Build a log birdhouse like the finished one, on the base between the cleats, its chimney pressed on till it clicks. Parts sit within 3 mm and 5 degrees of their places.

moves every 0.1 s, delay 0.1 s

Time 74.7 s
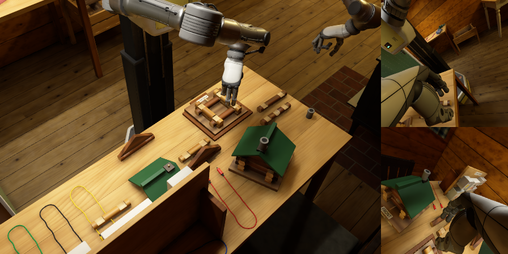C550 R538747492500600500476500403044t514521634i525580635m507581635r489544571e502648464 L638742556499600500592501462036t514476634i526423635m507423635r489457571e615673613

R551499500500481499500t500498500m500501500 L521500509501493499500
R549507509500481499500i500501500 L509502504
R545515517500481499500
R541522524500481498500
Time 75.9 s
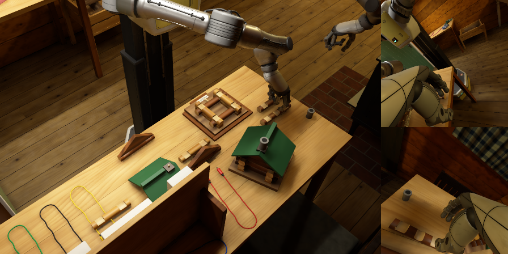C550 R584774511499600500554500416048t513519634i525583635m507582635r489544571e520670487 L648741560500600500596500472036t514476634i526423635m507423635r489457571e615673612

R498515503500495499500
R498506501500498499500
R498501501
hold
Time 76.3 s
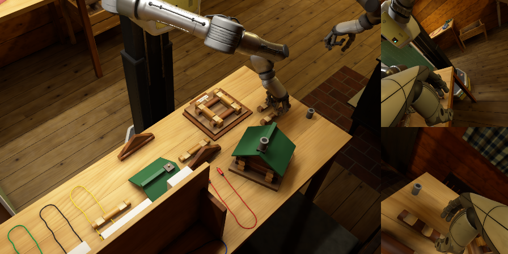C550 R585783513500600500564500423048t513519634i525583635m507582635r489544571e520675488 L648741560500600500596500472036t514476634i526423635m507423635r489457571e615673612

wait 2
L498498500
L497498499
L496498499
hold
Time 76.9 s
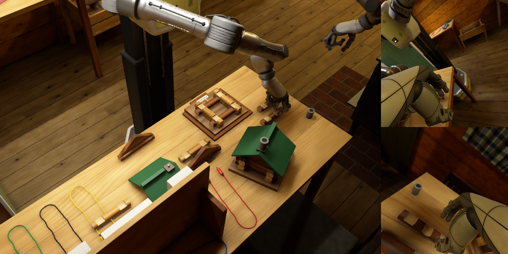C550 R585783513500600500564500423048t513519634i525583635m507582635r489544571e520675488 L648741559500600500596500472036t514476634i526423635m507423635r489457571e615673611

L498498500
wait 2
R498507500t500503500i500499500m500499500
R496514500500499500500t500507500i500497500m499497500r500500498e498517500
R496515500t500501500i500499500m499500500r500500501e497521499
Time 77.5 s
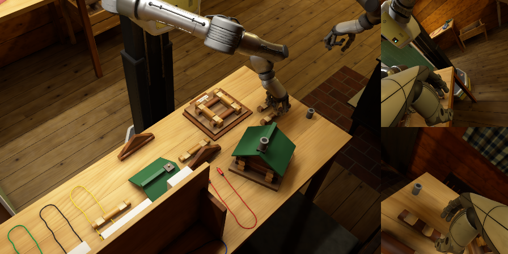C550 R585785513500600500564500423047t513519634i525583635m507582635r489544571e520676488 L648741559500600500596500472036t514476634i526423635m507423635r489457571e615673611

R498512500t500505500i500497500m500498500r500500499e496520498
R499510500t500498500i500499500r500500501e497519500
R498510500t500500501m500499500e496518499
R498511501t500501500i500499500m500499500e496518500
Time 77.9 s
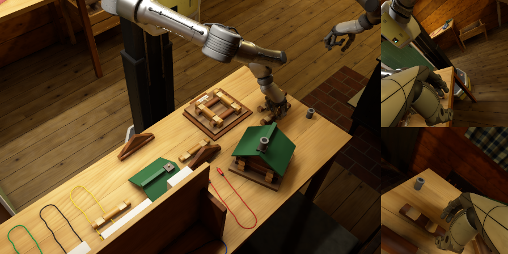C550 R584790513500600500564500423041t514523634i525580635m507581635r489544571e519683487 L648741559500600500596500472036t514476634i526423635m507423635r489457571e615673612

R498510500t500507499i500497499m500497499r500500498e496518500
R499509501t500501500i501500500m500500501r500500501e496517501
R498508500t500504500i500498500m500498500r500500499e496515500
R498505500t499497501i500500501m500500501r500500501e498510501
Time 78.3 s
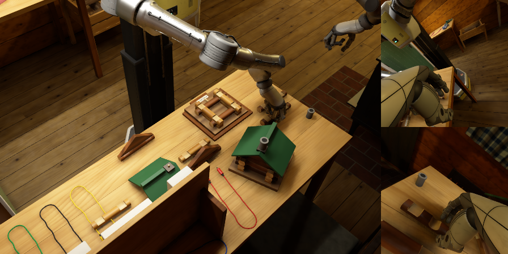C550 R584796513500600500564500423035t515527634i526578635m507578635r489544570e517690487 L648741559500600500596500472036t514476634i526423635m507423635r489457571e615673612

Re499505501
hold
Rt500502500i500498500m500498500
Rt501506500i500494500m500495500
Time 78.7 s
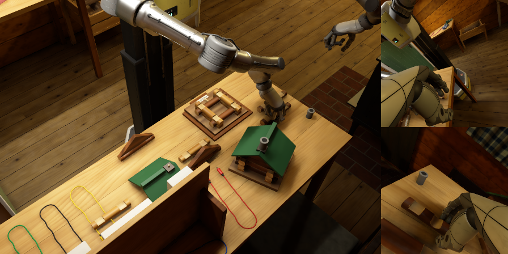C550 R584797513500600500564500423038t514524634i526578636m507578636r489544571e516692487 L648741559500600500596500472036t514476634i526423635m507423635r489457571e615673612

Rt502510500i500491500m500491500
Rt502511500i500490500m500489500
Rt501505500i500494500m500494500
Rt500506498i499496499m500497499
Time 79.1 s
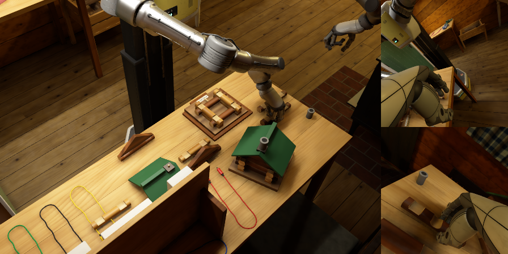C550 R584797513500600500564500423023t515531635i526570636m507570636r489544571e516692487 L648741559500600500596500472036t514476634i526423635m507423635r489457571e615674612

Rt502520493i498491497m499492496r500500498
Rt504532487i498485494m499487493r500500497
Rt503531487m499486493r500500497
Rt503531487i498483494m500485493r500500497
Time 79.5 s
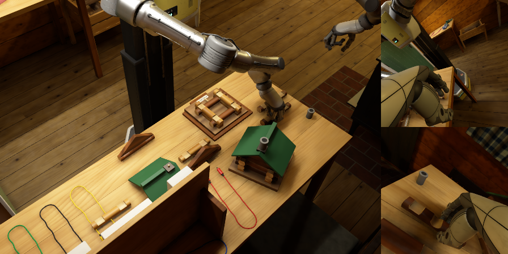C550 R584797513500600500564500423020t516533634i526569636m506569635r489544569e516692487 L648741559500600500596500472036t514476634i526423635m507423635r489457571e615674612

Rt503533486i497482494m499484493r500500497
Rt504534485i497482493r500500497
Rt504534485r500500497
R499497500t503532487r500501497
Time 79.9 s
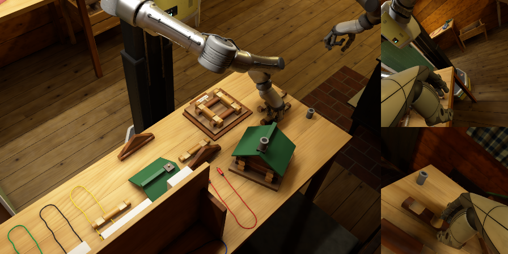C550 R584797513500600500564500423020t516533634i526569636m506569635r489544566e516692487 L648741559500600500596500472036t514476634i526423635m507423635r489457571e615673612

R499489500t503532487i497482494m500484493r500501497
R498480500t503532487r500501497
R498468500t503532487i497483494m500485493r500501498
R499459500t503531487
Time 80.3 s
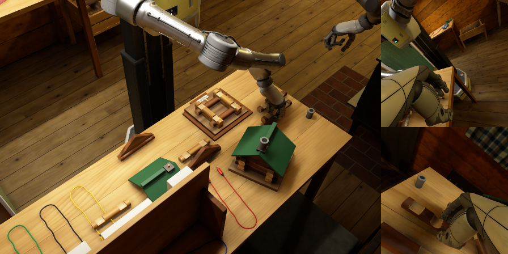C550 R584791513500600500564500423020t516533634i526569636m507569635r489545562e516689485 L648741559500600500596500472036t514476634i526423635m507423635r489457571e615673612

R498453500t503530487r500502499
R498451500t503530488
R499450500t503530488
R499450500t503531487
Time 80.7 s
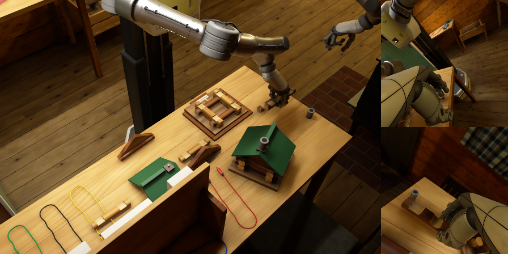C550 R584771513500600500564500423020t516533634i525569635m507569635r489547560e516674480 L648741559500600500596500472036t514476634i526423635m507423635r489457571e615674612

R499450500t503531487
R499450500t503531487
R498450500t503531487
R498450501t502531487e493475494
